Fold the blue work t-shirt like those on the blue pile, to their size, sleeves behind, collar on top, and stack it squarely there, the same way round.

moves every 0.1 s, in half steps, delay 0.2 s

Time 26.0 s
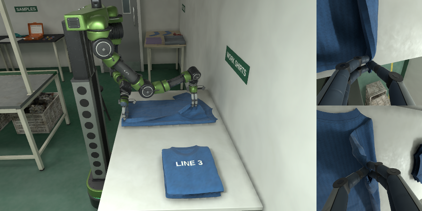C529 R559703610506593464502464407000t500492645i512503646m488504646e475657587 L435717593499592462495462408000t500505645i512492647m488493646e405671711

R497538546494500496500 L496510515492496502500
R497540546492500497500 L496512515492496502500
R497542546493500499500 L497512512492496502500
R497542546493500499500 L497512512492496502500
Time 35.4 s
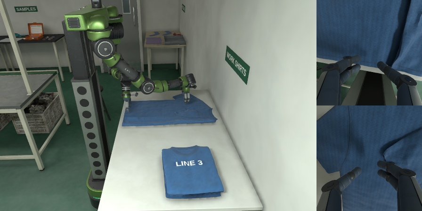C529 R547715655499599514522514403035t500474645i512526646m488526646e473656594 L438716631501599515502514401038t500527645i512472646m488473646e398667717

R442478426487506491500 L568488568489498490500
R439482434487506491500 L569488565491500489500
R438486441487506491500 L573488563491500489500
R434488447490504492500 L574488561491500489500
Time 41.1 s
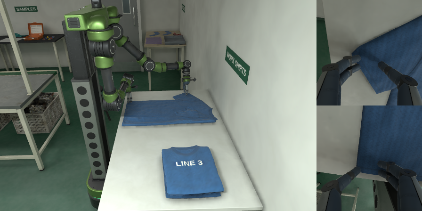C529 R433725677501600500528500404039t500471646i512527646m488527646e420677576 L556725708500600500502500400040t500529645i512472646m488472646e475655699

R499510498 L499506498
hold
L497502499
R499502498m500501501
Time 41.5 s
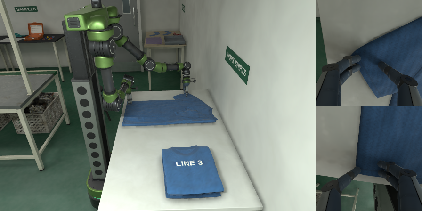C529 R433728677501600500528500404039t500471646i512527646m488527646e420677575 L556728708500600500502500400040t500529645i512472646m488472646e476654699

Ri500501501 Lt500500501
Lm500499501
hold
R498502496t500505500i500495500m500495500 L498502496t500495500i500504500m500504500
R499502494 L497502495
R500502491t500505500i500495500m500495500 L498502492t500494499i500504500m500505500
R500502491t500505500i500495500m500495500 L498502490t500494499i500504500m500504500
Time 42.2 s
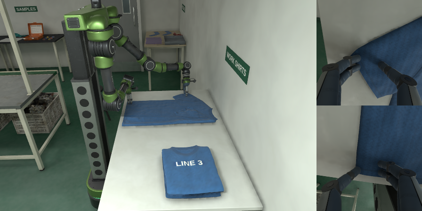C529 R433728677501600500528500404039t500472646i512527647m488527647e420677575 L556728708500600500502500400039t500529646i512473646m488473646e476654699

R500502491t500505500i500495500m500495500 L498502490t500495500i500504500m500504500
R500502491t500505500i500495500m500495500 L498502490t500496500i500504500m500504500
R500502491t500505500i500495500m500495500 L498502490t500496500i500504500m500504500
R500502491t500505500i500495500m500495500 L498502490t500495500i500504500m500504500
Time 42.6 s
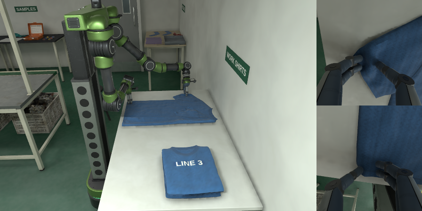C529 R433728676501600500528500404027t500478646i512522647m488522646e420677574 L557728707500600500502500400028t500523645i512478646m488477646e475654699

R500502491t500505500i500495500m500495500 L497502488i500504500m500504500
R500504491t500505500i500495500m500495500 L497502488t500496500i500504500
R500504491t500505500i500495500m500495500 L497504488t500495500i500504500m500504500
R500504491t500505500i500495500m500495500 L498504490i500504500
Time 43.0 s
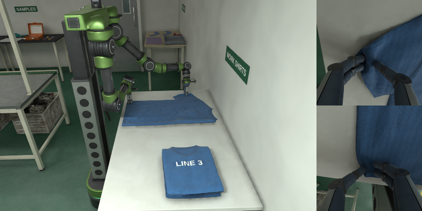C529 R433728675501600500528500404016t500483646i512517647m488517646e420677573 L557728706500600500502500400020t500518645i512482646m488481646e475655698

R500504491t500505500i500495500m500495500 L498502490t500496500i500504500m500504500
R500504491t500506500i500495500m500495500 L498502490t500496500i500504500
R500504491t500506500i500495500m500495500 Lt500496500i500504500m500503500
Rt500506500i500495500m500495500 L497502493t500496501i500504501m500503501
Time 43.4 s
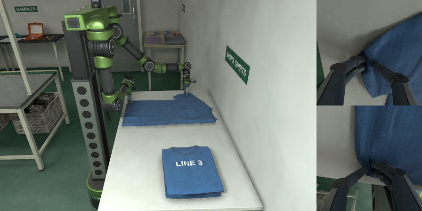C529 R434728673501600500528500404006t500489646i512512647m488512647e420677572 L557728705500600500502500400011t500513645i512486646m488484646e475655697

Ri500495500m500495500 Lt500496501i500504501m500503501
R498504496498500501500t500501499i500494500m500494500 L497504497t500496500i500505500m500504500
Ri500493499m500493499 Lt500494500i500506500m500505500
R498506496i500493499m500492499 Lt500494500i500507500m500505500
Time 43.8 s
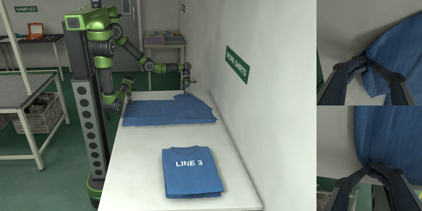C529 R434728673501600501528500404000t500492647i512508647m488509647e420677571 L557728704500600500502500400004t500509646i512489647m488487647e475655697

Rt500509496i500494497m500494497 Lt500499499i500506499m500505500
Rt500522489i500486492m500486492 Lt500500499i500503499m500506500
Rt500532481i500478487m500478487 Lm500506500
Rt500534478i500475485m500476485 Lm500506499
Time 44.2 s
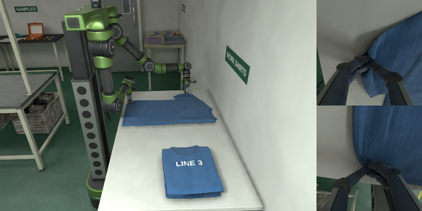C529 R434728672500600500528500404000t500490647i512505648m488505648e420677572 L557728703501600500502500400000t500506647i512493648m488490647e475655697

Rm500476486 Lt500493497i500506498m500505498
Rt500531479 Lt500481490i500515493m500513493
Lt500471482i500524487m500521488
Lt500469479i500526485m500524486
Lm500523487
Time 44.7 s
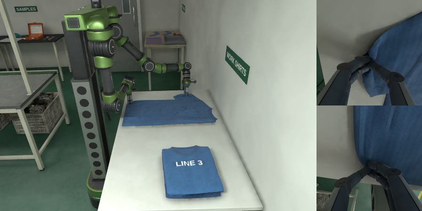C529 R434728673500600500528500404000t500494645i512505646m488504646e420677572 L557728704500600500502500400000t500507645i512495647m488495646e475655697

L496502495
R500500496502500499500 L496494491
R499496494503502501500 L496484482503500501500
R499492489505502502500 L496472471504500500500
R497488488507504501500 L499460463508500498500
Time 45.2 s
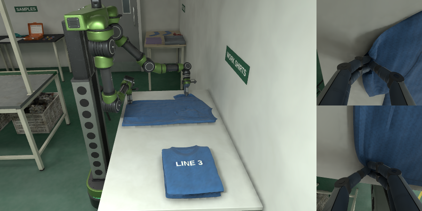C529 R434728672500600500528500404000t500494645i512505646m488504646e420677571 L557728703500600500502500400000t500506645i512495647m488496646e475656697

R496486486509504500500i500476486 L499456459508500498500
R496484486509504500500 L499454459508500498500
R499484487509504500500 L498454457508500498500
R499486487507504501500 L499456459508500498500
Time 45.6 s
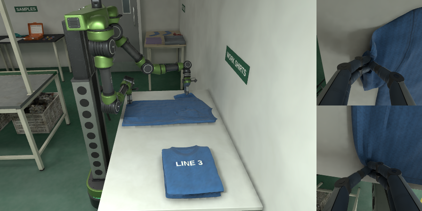C529 R434726671500600504526504403000t500494645i512505646m488504646e419677568 L557722697501600504502504400000t500506645i512495647m488496646e472658693

R499486487507504501500 L498456457506500499500
R499484487509504500500 L499456459507500501500
R499484487509504500500 L498456457509500500500
R498486486509504500500 L498456457509500500500
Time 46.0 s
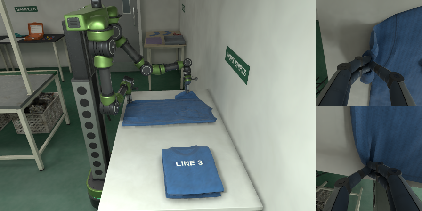C529 R434724669499600509523509403000t500494645i512505646m488503646e418677564 L557714690501600509502509400000t500506645i512495647m488496646e470660689

R498486486510504502500 L499458454508502498500
R498488486508504503500 L500458456506502499500
R499486487507504501500 L500458456506500499500
R499488487507504501500 L500462461506500499500
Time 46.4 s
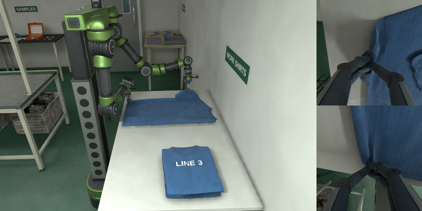C529 R434721667499599515521515403000t500494645i512505646m488503646e417677559 L557707683502599514501514401000t500506645i512495647m488496646e470661685

L498474472
hold
hold
hold
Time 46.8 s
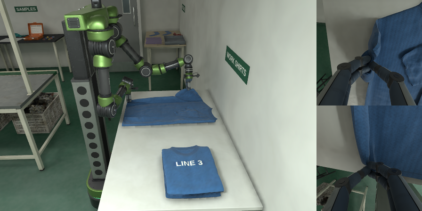C529 R434719665498598518519518404000t500495645i512505646m488503646e415676555 L557701677502599517501517401000t500506645i512495647m488496646e471660682

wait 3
L498498501
R497502499
hold
hold
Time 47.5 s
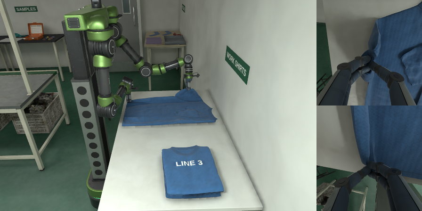C529 R434719665498598518519518404000t500495645i512505646m488503646e415676555 L557701677502599517501517401000t500506645i512495647m488496646e471660682

hold
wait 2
R497494495502502499500 L500486485504500498500
R498490490506504499500 L499474470506500499500
R498488486509504500500 L500464456508500498500
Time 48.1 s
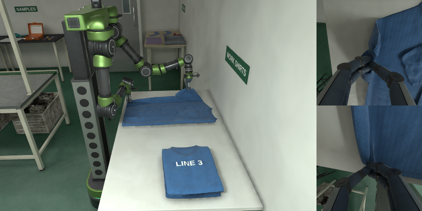C529 R434720665498598518519518404000t500495645i512505646m488503646e415676555 L557701677502599517501517401000t500506645i512495647m488496646e471660682

R500486485509504500500 L499462450508500498500
R499488483507504501500 L499462450508500498500
R498488486507504501500 L499466450508500498500
R498490486509504500500 L498474448508500498500
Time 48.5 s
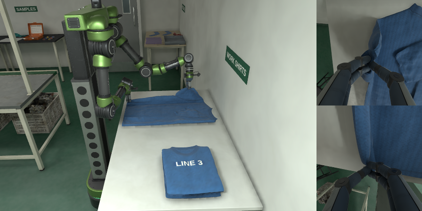C529 R434718663498597523516523404000t500495645i512505646m488503646e414675551 L557696671503598521501521402000t500506645i512495647m488496646e472660679

R499492483509504500500 L497486446506500499500
R498494481510504502500 L498502444506500499500
R498496481507504501500 L498512448506500499500
L499514463
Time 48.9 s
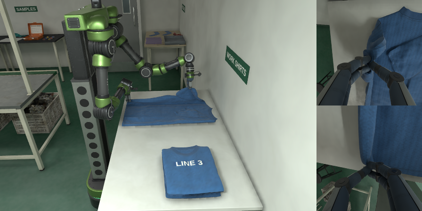C529 R434716661498596527514527405000t500495645i512505646m488503646e413674547 L557692662503597526502526403000t500506645i512495647m488496646e473659674

R497500495503502501500
hold
hold
L498498501
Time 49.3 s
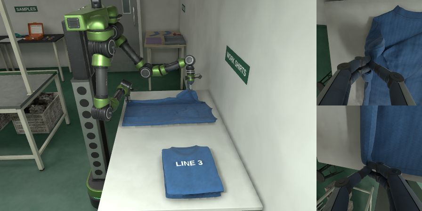C529 R434716658498595530512530406000t500495645i512505646m488503646e411673543 L557694656503596528502528404000t500506645i512495647m488496646e473658671

hold
L498498501502502499500
hold
hold
L497498499500500500500
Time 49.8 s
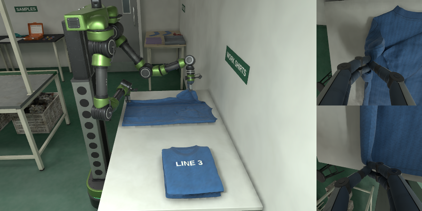C529 R434716659498595530512531406000t500495645i512505646m488503646e411673543 L557694656504596528501528404000t500506645i512495647m488496646e473658670

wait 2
R498500496502500499500 L499504489502500499500
R498500490504502500500 L499514474504500500500
R497502484507504501500 L499524459506500499500
R498504481509504500500 L498530453508500498500
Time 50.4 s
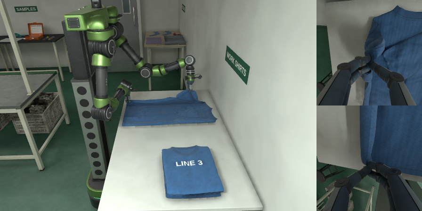C529 R434716659498595531512531406000t500495645i512505646m488503646e411673543 L557694656504596529501529404000t500506645i512495647m488496646e473658670

R498506481509504500500 L499532450508500498500
R499508483509504500500 L498532453508500498500
R497508484507504501500 L498532453506500499500
R497510484507504501500 L499534454505500497500
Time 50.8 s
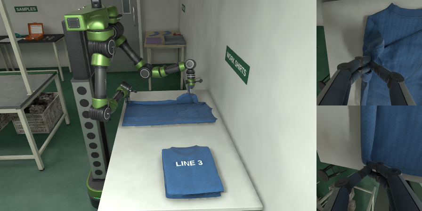C529 R434716656498594535510535407000t500495644i512505646m488503646e409672538 L558699648504594533501533406000t500506645i512495647m488496646e473658666

R497510484507504501500 L499534454507500497500
R500510485509504500500 L499536454508502498500
R500512485509504500500 L499536454508502498500
R498512486509504500500 L499538454506500499500
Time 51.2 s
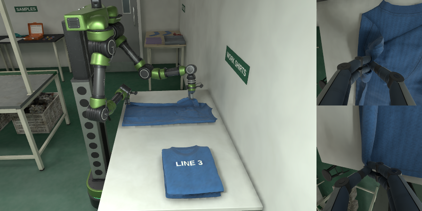C529 R433718653498592539508539408000t500495644i512505646m488503646e407670534 L558705640505593537502537407000t500506645i512495647m488496646e473657662

R496512486507504501500 L498538457505500497500
R496512486507504501500 L498538457508500498500
R497512488507504501500 L499538459508500498500
R499512487509504500500 L498538457508500498500
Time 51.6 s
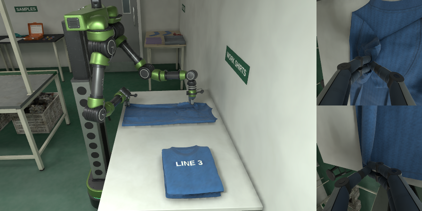C529 R434720650499590544505544410000t500495644i512505646m488503646e404668530 L558712632505591541501541409000t500506645i512495647m488496646e474655657

R499512487509504500500 L499534463
R498510490507504501500 L498528468504502498500
L498518481
L498508490
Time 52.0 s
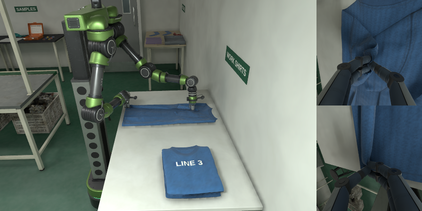C529 R434722648499587548503548413000t500495644i512505646m488503646e402666527 L558718625505589546502546411000t500506645i512495647m488496646e477651652

R498500501
hold
hold
hold
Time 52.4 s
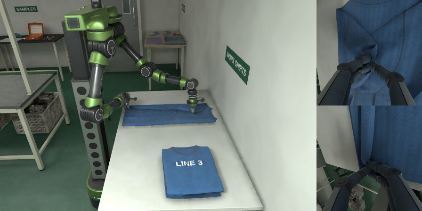C529 R433723647499587550502550413000t500495644i512505646m488503646e401665527 L558721623506588547501547412000t500506645i512495647m488496646e478649650

hold
hold
R498498505 L499498503
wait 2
L499498503
hold
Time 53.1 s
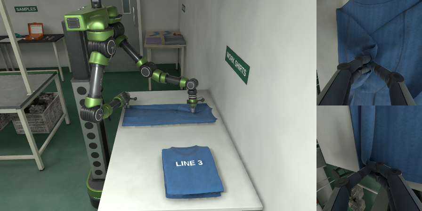C529 R433723648499587550502550413000t500495644i512505646m488503646e402665527 L558721623506588546501546411000t500506645i512495647m488496646e478649650

hold
R497500495 L497500499
R499502487 L497500497
R499502483 L497500495
R498502481 L497500495
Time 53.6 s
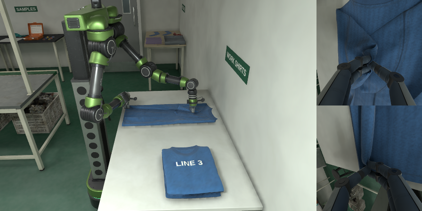C529 R433723647499587550502550413000t500495644i512505646m488503646e402665527 L558721623506588546501546411000t500506645i512495647m488496646e478649650

R498502481 L498500496
R498504481 L498500496
hold
L499498498
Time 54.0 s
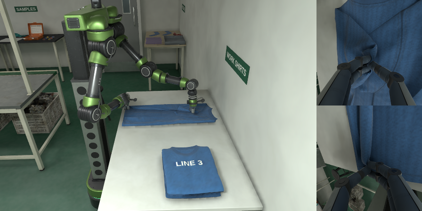C529 R433723644499587550502550413000t500495644i512505646m488503646e399664525 L558721622506588547501547412000t500506645i512495647m488496646e478648649

hold
hold
hold
hold
hold
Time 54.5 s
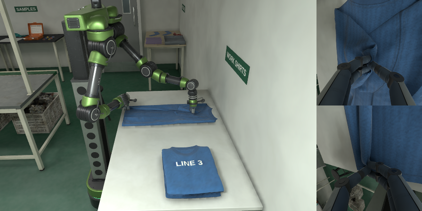C529 R433723643499587550502550413000t500495644i512505646m488503646e397663524 L558721621506588546501546411000t500506645i512495647m488496646e478648649

R497498499 L497498499
R498498496t500521486i500484490m500486491 L498496496t500479487i500517490m500514492
R499496494t500498497i500504498m500506498 L497496495t500501496i500497497m500495498
R499496494t500478501i500517500m500521501 L497494495t500521501i500483500m500482501
R497496495t500475502i500520501 L497496493t500524502i500475501m500474502
R497496495t500474502i500524501m500525501 L497494493t500525502i500475501m500476502
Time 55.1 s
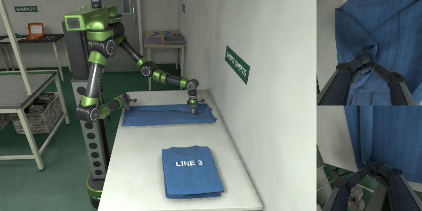C529 R434723642499587550502550413000t500494643i512507645m488505645e397663524 L558721620506588546501546411000t500507643i512494645m488494644e478647648

R497496495t500488501i500514501m500514501 L497496493t500512500i500486500m500487500
R499496494t500496500m500507500 L497496495t500504500i500495500
R497496495 L499496494
R497496495 L499494494
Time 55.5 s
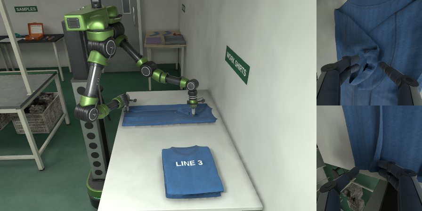C529 R434723640499587550502550413045t500468645i512529647m488530647e395662523 L558721619506588546501547411045t500532645i512470646m488470646e479647648

R497496495 L498494492
R499496494 L497494493
R499496494 L497494493
R497496495 L497496495
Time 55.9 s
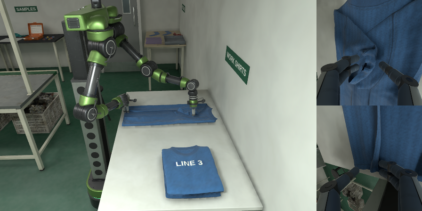C529 R434722639499587550502550413045t500468645i512530647m488530647e394661523 L558720617506588546501547411045t500531645i512469647m488470646e479646647

R497496495 L497496495
R497496495 L497496495
hold
hold
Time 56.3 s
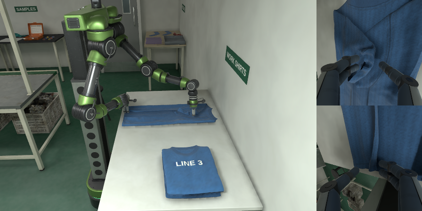C529 R434721638499587550502550413045t500468645i512530647m488530647e392661522 L558720616506588546501547411045t500531645i512470647m488470646e479645646

hold
R499498503493500499500 L498498510494502501500
R500498504485500500500 L496498520486504502500
R501498506473498499500 L493498532476506505500
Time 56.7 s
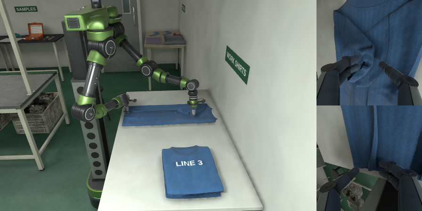C529 R434721637499587550502550413045t500468645i512530647m488530647e392660522 L558719615506588546501546411045t500531645i512470647m488470646e479645646

R502498508464500499500 L490496540468510506500
R502498508458500500500 L490496544464510508500
R503498507457502498500 L489498543460512509500
R503500507455502499500 L492498539460512509500
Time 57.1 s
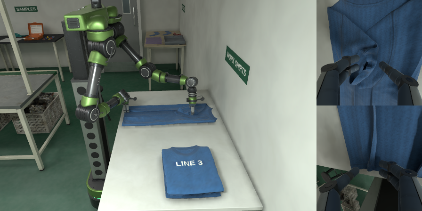C529 R434721638499593536503536407045t500468645i512530647m488530647e397663524 L557719620505594533496533406045t500531645i512470647m488470646e476651652

R503500505455502499500 L494498534459512508500
R501500506458502500500 L494498529461512507500
R500502504460500499500 L494500525463512506500
R500504504466500498500 L496504520468510506500
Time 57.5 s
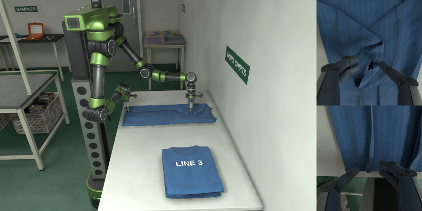C529 R434721638500599511502511401045t500468645i512530647m488530647e406669532 L556719626502600510488510401045t500531645i512470647m488470646e474656662

R499508503473500499500 L494510516474510505500
R498512501478500499500 L496516511480510505500
R498516501482500499500 L497520508484508503500
R498514501487500500500 L496520506486506504500
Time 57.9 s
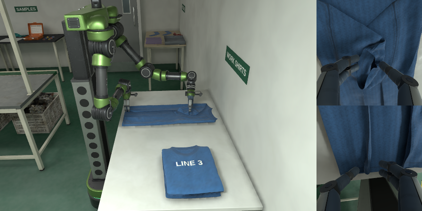C529 R435722638500600492502492400045t500468645i512530647m488530647e412673542 L555720629499600491482491402045t500531645i512470647m488470646e474657667

R497514499489500501500 L496516502490504502500
R498508492 L496508491494504501500
R498504486 L494504477
R498500481 L494500468
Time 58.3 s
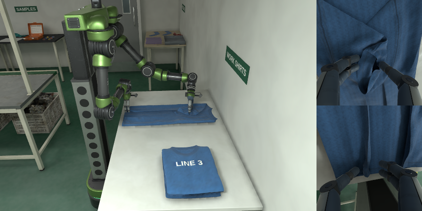C529 R435725638500599483502483401045t500468645i512530647m488530647e413674546 L555724629496599484479483404045t500531645i512470647m488470646e477655669

R499498478 L492498464
R499500478 L493498461
R499500478 L491498462
R499500478 L492498464
